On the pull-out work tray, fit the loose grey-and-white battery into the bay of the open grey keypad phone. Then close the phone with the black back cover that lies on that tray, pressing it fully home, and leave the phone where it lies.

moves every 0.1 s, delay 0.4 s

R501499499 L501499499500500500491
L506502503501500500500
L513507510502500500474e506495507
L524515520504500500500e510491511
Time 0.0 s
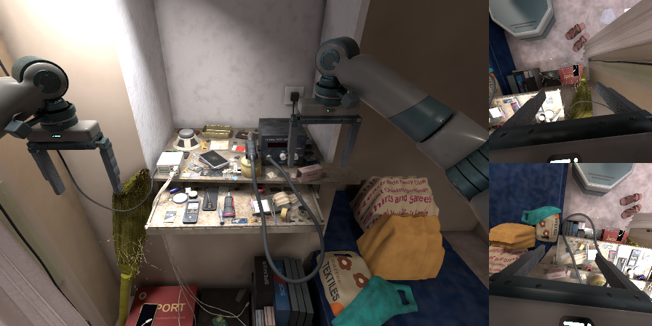C534 R550592391500600500400500496128e604559335 L409597369500600500400500496128e366565304

L533521530506500500460e514484515
L538527535507500500465e521489521
L540532537508500501473e524501521
L540536537509500501500e527514522
R500499499 L539540536510500500494e527519521
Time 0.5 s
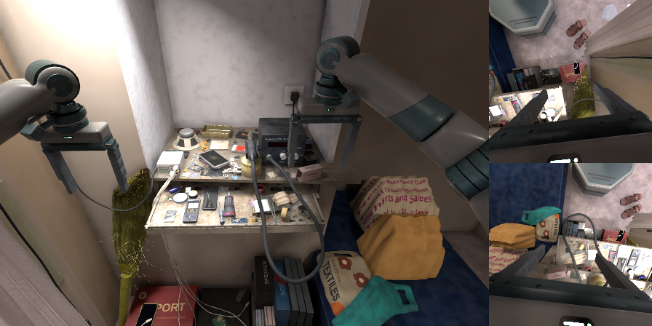C534 R550591391500600500400500496128e604558336 L414600373500600502400500496102e367563306

L536545533509500500500
L533548530506500500494
L528551524
L524553520
L517548514
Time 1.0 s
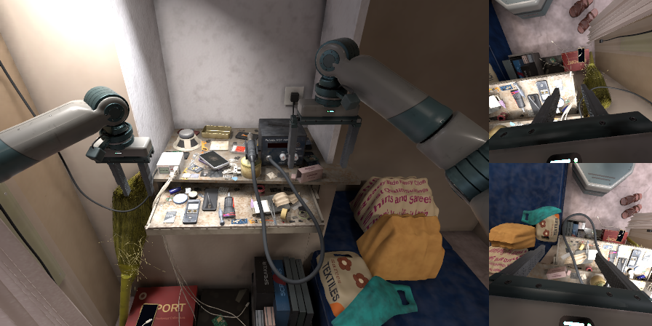C534 R550592391500600500400500496128e604559335 L430616389499599513400500496054e377564314

L511538509
L506524504
L503512501501500500503
hold
L500500499501500500494
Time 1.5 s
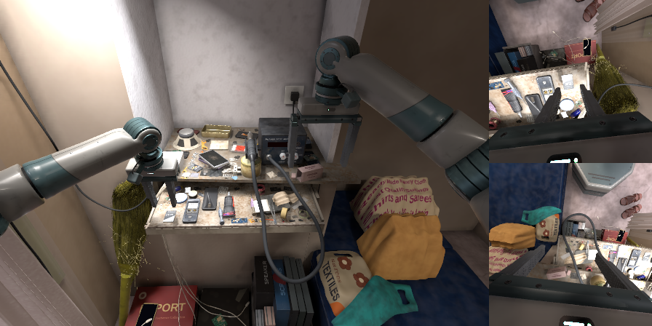C534 R550592391500600500400500496128e604558335 L440637399499599517400499496048e387574321

hold
hold
hold
hold
hold
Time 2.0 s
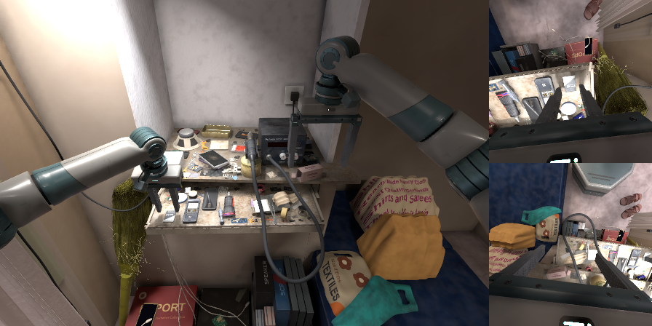C534 R550591391500600500400500496128e604558335 L441641400499598517400499496046e389578321

hold
L500498499
hold
hold
hold
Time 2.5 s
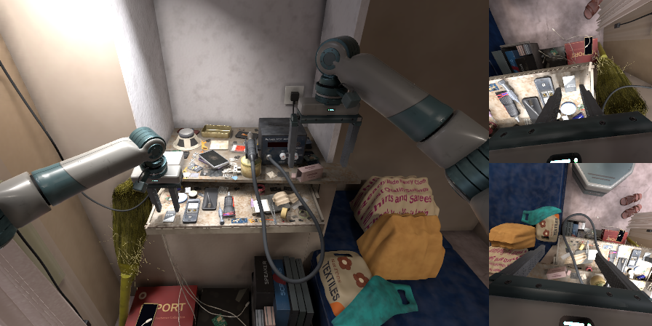C534 R550591391500600500400500496128e604558335 L441641400499598518400500496046e389578321

hold
L500500499500500500496
L501506499
L501513499
L501517499
L500515500500500499500
L500509499
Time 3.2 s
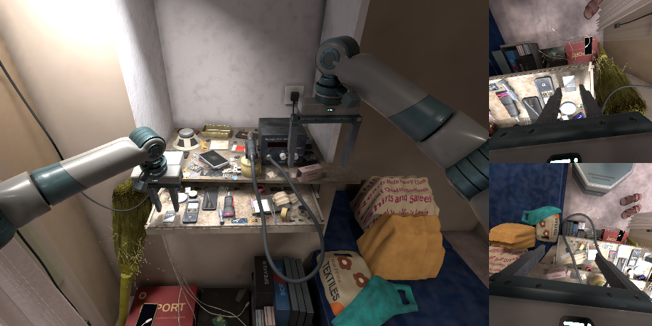C534 R550591391500600500400500496128e604558335 L441641400499598518400500496041e389578321

L500504499
L500501499500500500500
hold
hold
hold
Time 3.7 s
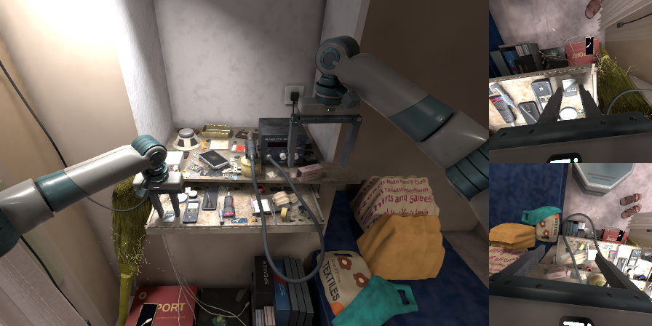C534 R550591391500600500400500496128e604558335 L441647400500598517400500496042e389581320

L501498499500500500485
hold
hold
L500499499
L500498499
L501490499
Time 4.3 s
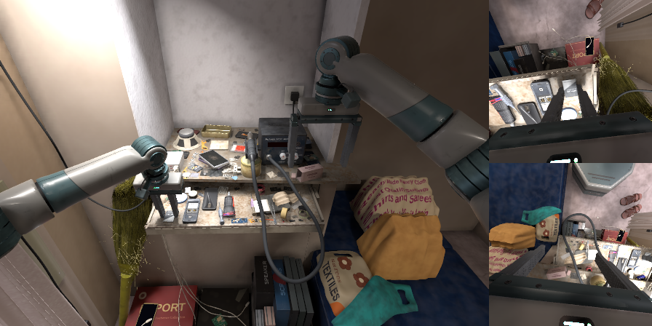C534 R550591391500600500400500496128e604558335 L441648400500599517400500496032e390581320

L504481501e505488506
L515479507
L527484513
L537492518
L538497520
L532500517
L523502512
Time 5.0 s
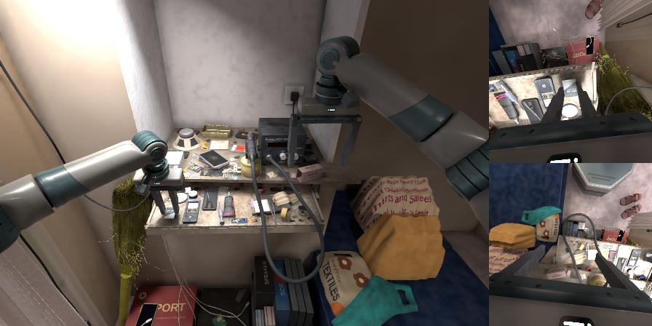C534 R550592391500600500400500496128e604559335 L443643401500598517400500496032e391578322

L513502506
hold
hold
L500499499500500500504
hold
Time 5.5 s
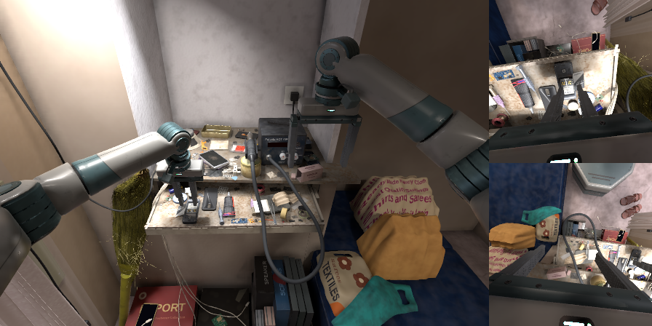C534 R550592391500600500400500496128e604559335 L456642408499599517400500496033e405577329

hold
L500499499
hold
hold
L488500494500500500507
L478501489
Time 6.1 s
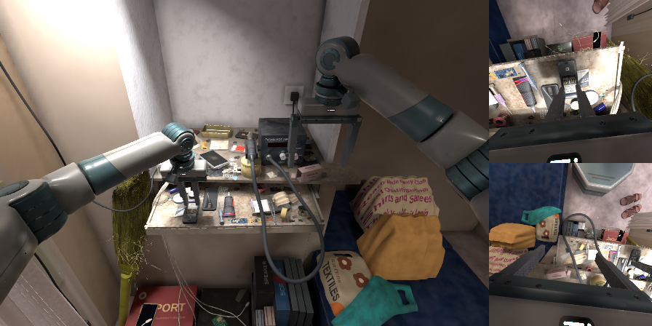C534 R550592391500600500400500496128e604559335 L458643409499599517400500496027e406578330

L476504489
L483505493
L490505497
L491504499
L490502499
L489500499
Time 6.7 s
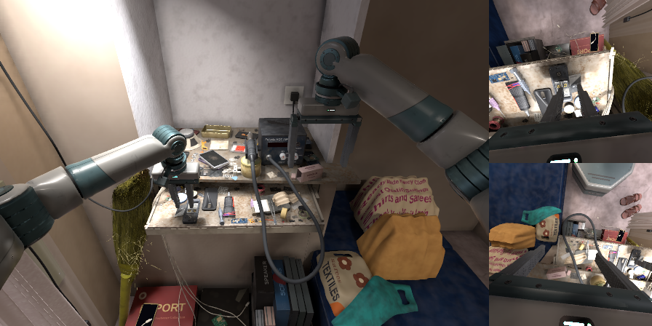C534 R550592391500600500400500496128e604559335 L452644407499599517400500496034e401578327

L487499499
L487499499
L489500500
L493501500
L497503500
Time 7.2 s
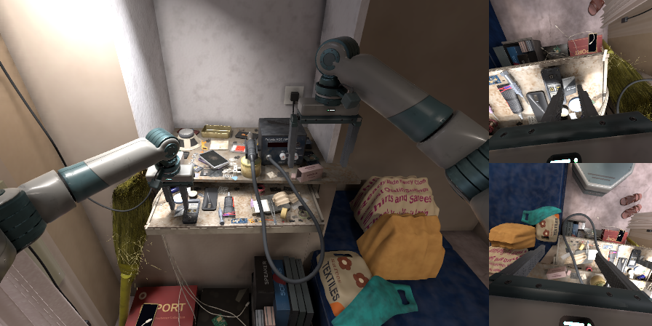C534 R550592391500600500400500496128e604559335 L448645406499599517400500496034e398580326

L499505500e504501502
L500505500e504500502
L500504499
L498502499
L496502498
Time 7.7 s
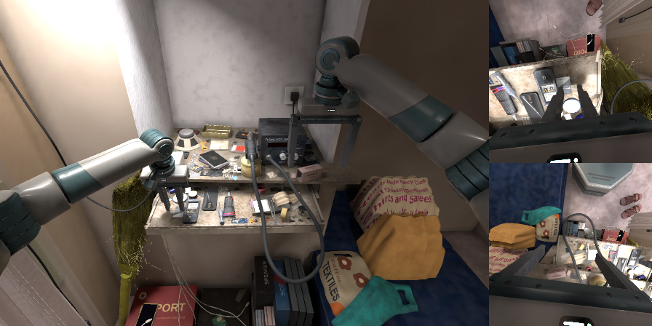C534 R550592391500600500400500496128e604559335 L444646407500599517400500496034e396580324

L494502497
L492502497
L490502497
L489502497
L488502497
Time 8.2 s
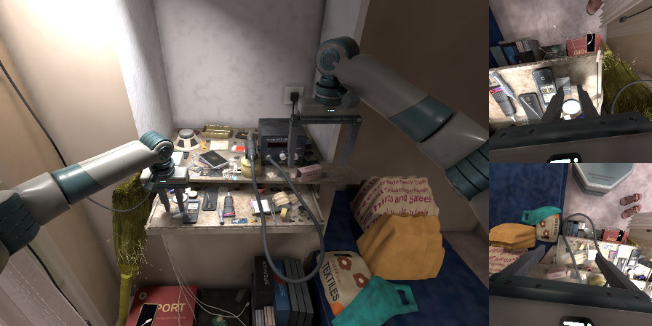C534 R550592391500600500400500496128e604559335 L443648407500599517400500496034e396580325

L489501497
L492498497
L496494498500500501512
L502488498
L508483497
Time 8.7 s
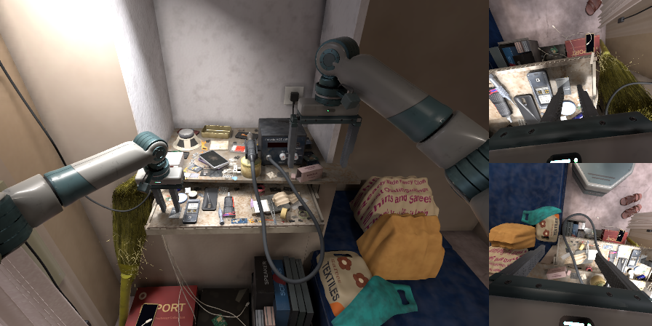C534 R550592391500600500400500496128e604559335 L440647406500599517400501496034e393580323

L512484496
L513488496
L510494497
hold
hold
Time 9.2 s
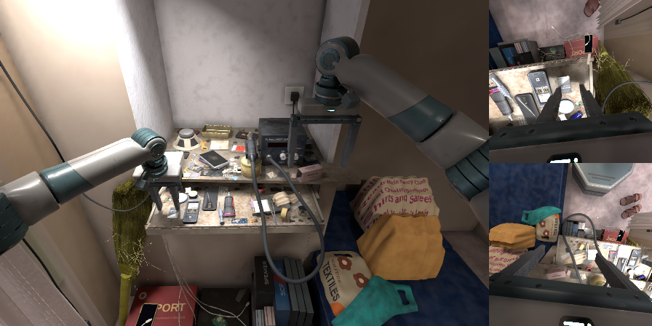C534 R550592391500600500400500496128e604559335 L440644405499599517400500496046e392579323

hold
hold
L500505499500500500496
L501512499500501500495
L501516498
L500515498
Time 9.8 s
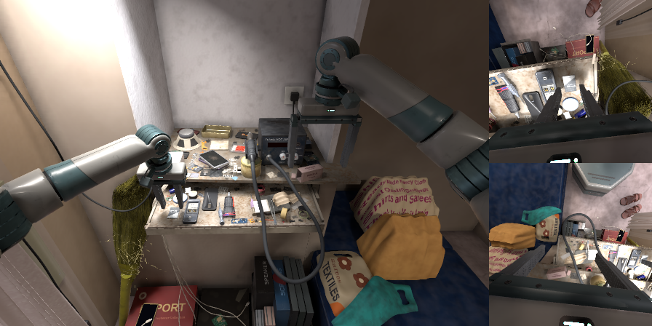C534 R550592391500600500400500496128e604559335 L443642404499599517400500496046e394578324

L499509499
hold
hold
hold
L501499499501500500485
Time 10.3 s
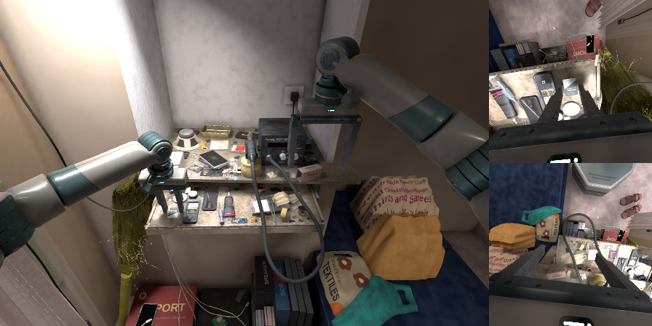C534 R550592391500600500400500496128e604559335 L443647404499599517400500497041e394580323

hold
L500499499
L500499499500500500500
L500498499
L501491499
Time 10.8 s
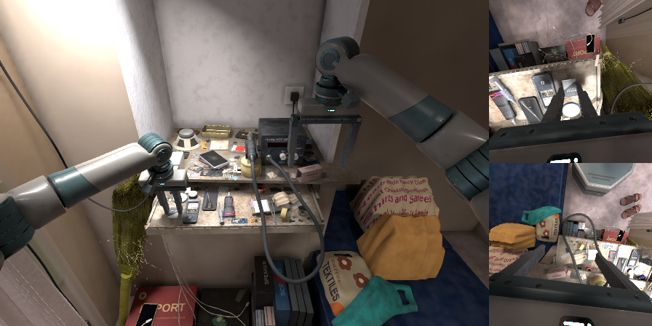C534 R550592391500600500400500496128e604559335 L443648404499598517400500497032e394581323

L503483500
L512480503
L523483507e522488514
L532490509e531492517
L534495511500499500500
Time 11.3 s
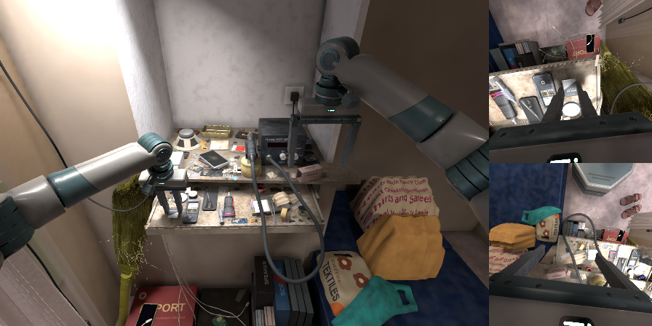C534 R550592391500600500400500496128e604559335 L443647404499598517400500497032e394581323

L529500508
L521502506
hold
L505501501
hold
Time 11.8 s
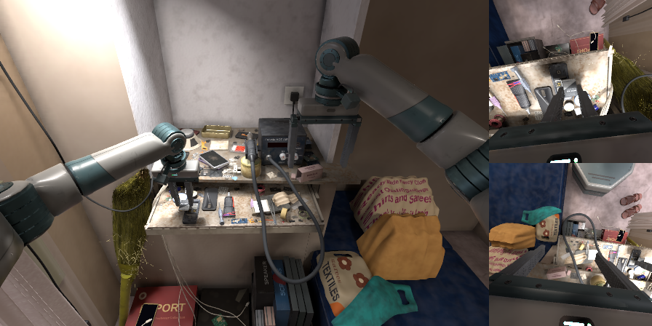C534 R550592391500600500400500496128e604559335 L454642408499599517400500497032e401577328

hold
hold
hold
L500501498
L500503498
L500504499
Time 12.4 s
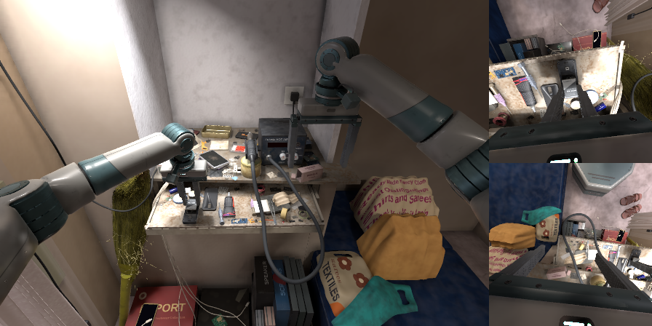C534 R550592391500600500400500496128e604559335 L458643410500598517400500496032e407578330

L500504499
L500503499
L500503499
L500502499
L500502499
L500502499
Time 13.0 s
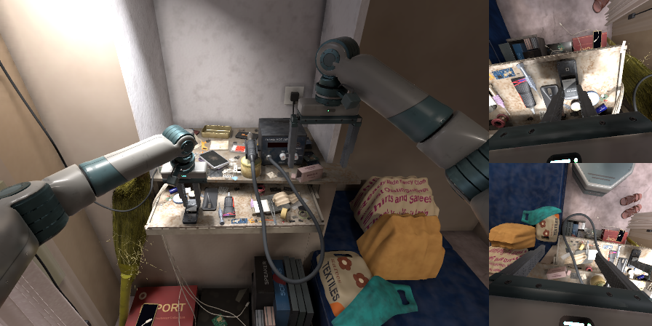C534 R550592391500600500400500496128e604559335 L458645409500599517400500496032e407578330

L500502499
L500502499
L500499499
hold
hold
hold
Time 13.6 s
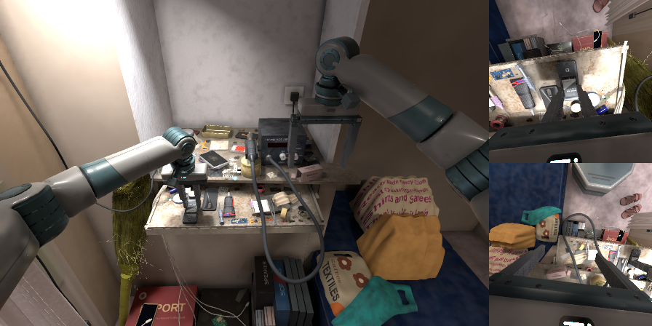C534 R550592391500600500400500496128e604559335 L458646410500598517400500496032e407579330

hold
hold
L500498499
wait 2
L500498499500500500515
L500498499500500500506
hold
L500497501
L500495503
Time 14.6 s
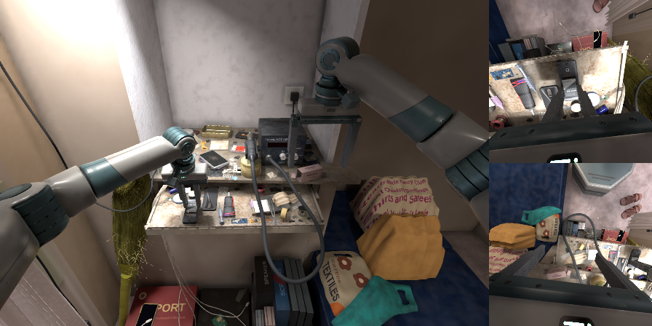C534 R550592391500600500400500496128e604559335 L458646409500598517400500496032e407579329

L500495504
L500497503500500500469
hold
L499500500
L500502499
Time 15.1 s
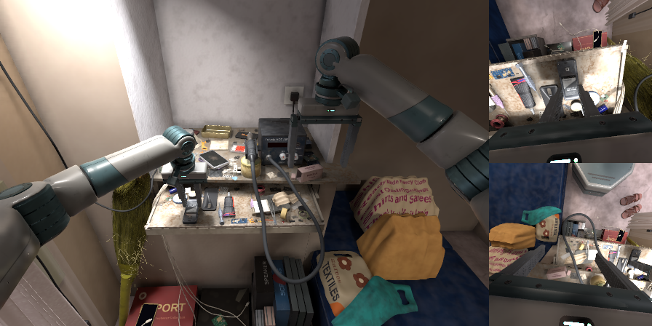C534 R550592391500600500400500496128e604559335 L458645410500599517400500496038e407579330

L500504499
L500505499
L500505499
hold
hold
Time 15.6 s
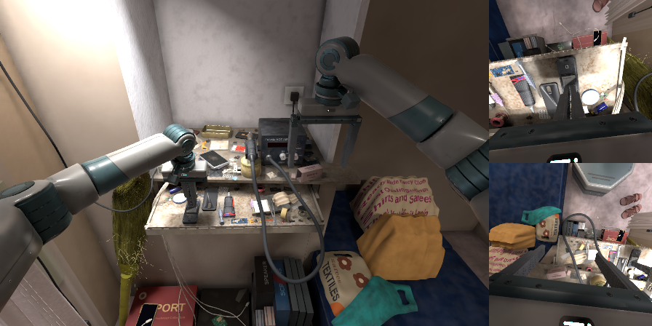C534 R550592391500600500400500496128e604559335 L458645411500599517400500496004e408578330

hold
L501493500500500500508
L504484502500500500531
L513479510
L522481518501499500518
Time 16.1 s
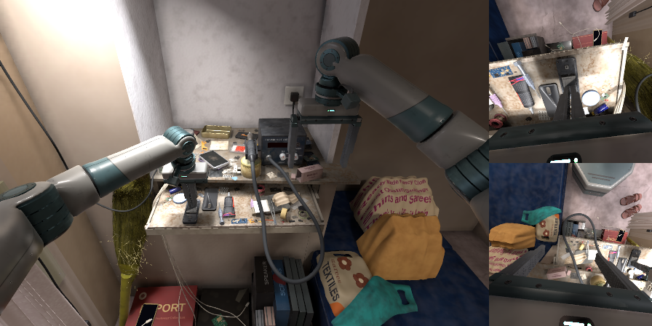C534 R550592391500600500400500496128e604559336 L458646411500598517400500496004e408579330

L529490524
L530497526500499501507
L525501522
L518502516
L510502508
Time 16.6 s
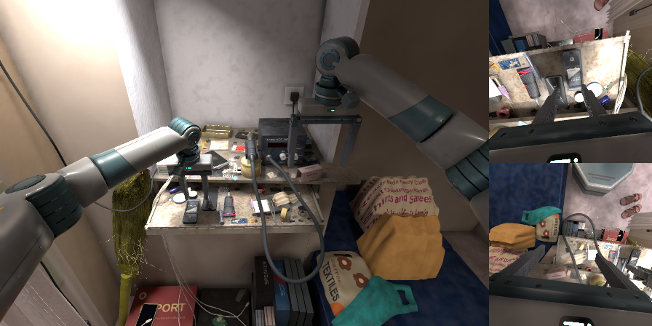C534 R550592391500600500400500496128e604559335 L463640415500598517400500496053e413576332

hold
hold
hold
hold
hold
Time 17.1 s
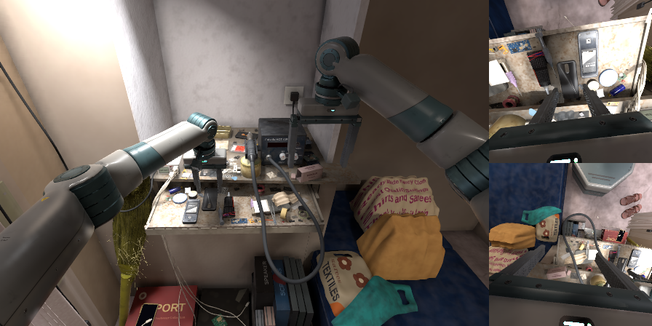C534 R550592391500600500400500496128e604559335 L471641423499599517400500495061e431574336

L499499498
hold
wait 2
L500506498500500499496
L500513498500501499500
L500517498
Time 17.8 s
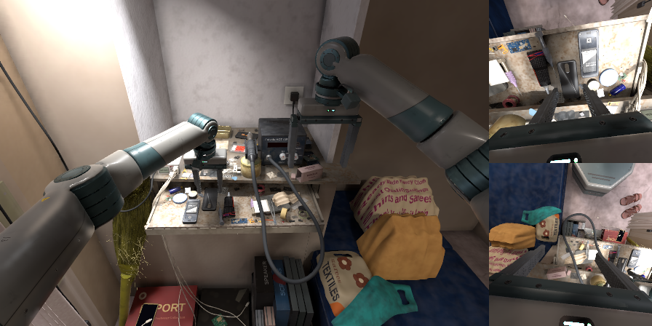C534 R550592391500600500400500496128e604559335 L471641423499599517400499495061e431574336

L500516498501501500500
L500510498
hold
hold
L500499499
hold
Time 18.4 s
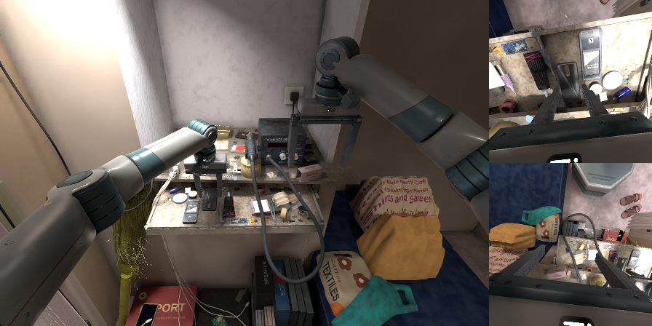C534 R550592391500600500400500496128e604559335 L471646423500599517400500496057e431577336

hold
hold
L500499498500500500485
hold
hold
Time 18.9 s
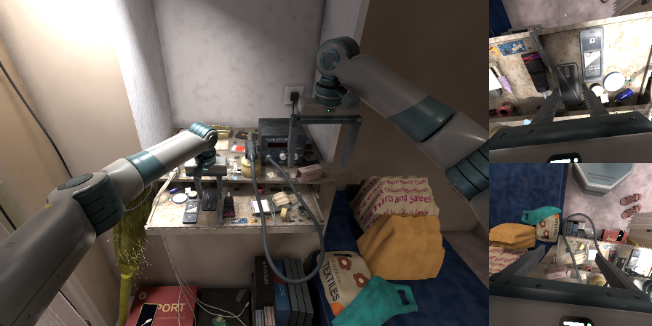C534 R550592391500600500400500496128e604559335 L471648423499598518400500496057e431578336

L499499499
L499497499
L499489498
L497481496
L488481488e478492498
L478486479
L469493472
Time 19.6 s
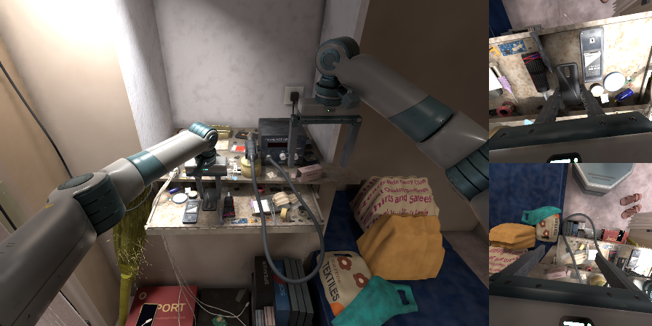C534 R550592391500600500400500496128e604559335 L471648423499598517400500496048e431578336

L467498470
L472501474
L480503480
L489502488
L495501494
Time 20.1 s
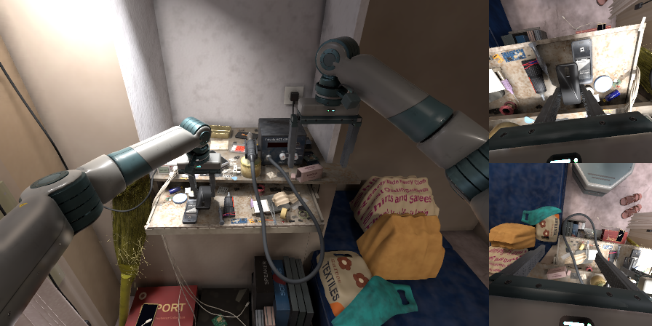C534 R550592391500600500400500496128e604559335 L466642418499598518400500496048e419576334

hold
hold
hold
L499501494501500497500
L499502490502500495500
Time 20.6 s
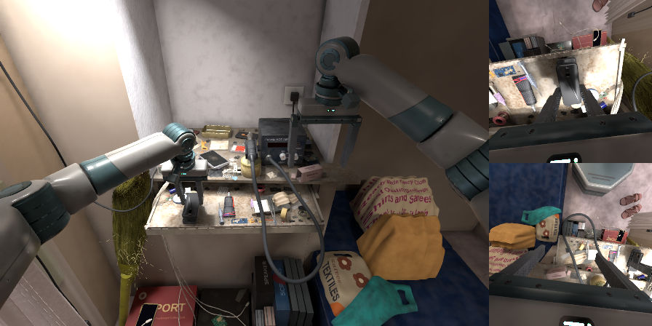C534 R550592391500600500400500496128e604559335 L458643410499598518400500496048e407578330

L498503490502499495500
L500502494
L500502497501500498500
L501502499
hold
L501500500500500500500
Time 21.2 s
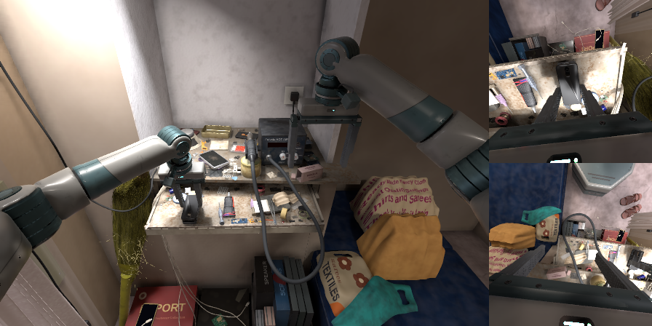C534 R550592391500600500400500496128e604559335 L458644408503598519400504496048e403580328

L500501500499500501500
L500501500499500502500
L500502499498500503500
L500502499498500504500
L500501498498500504500
